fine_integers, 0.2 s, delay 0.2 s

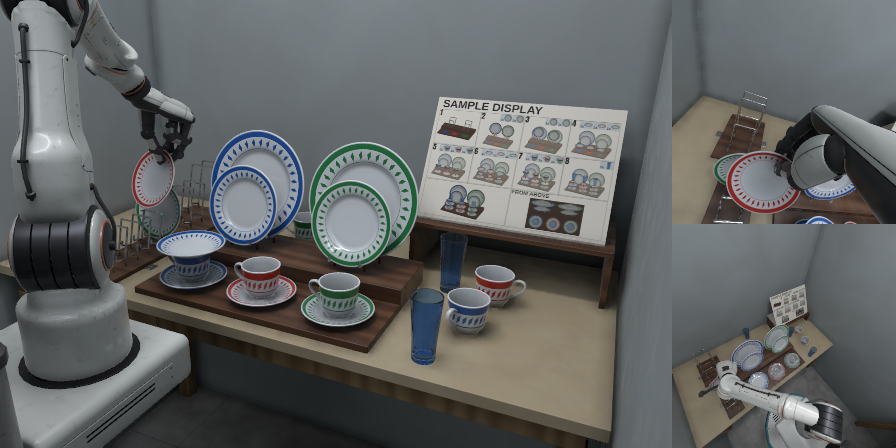R 616 297 1016, 9 17 -98, 96 -28 4, 0, tips 21 58 175, 33 76 177, 6 76 177, -14 61 79, -31 59 72. Base. Camera -469 -672 1367, 85 40 -35, 43 -90 1
61592,29719,101613,-24384,-18257,-2660,0,2095,5805,17527,3336,7581,17730,649,7559,17665,-1406,6139,7928,-3123,5949,7187,0,0,0

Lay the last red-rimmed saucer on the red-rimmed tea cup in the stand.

59337,23197,100472,-24810,-14182,-2697,0,2523,9212,15925,2921,5770,16930,736,5954,16774,-1423,6174,7896,-3073,5946,7190,2,0,0
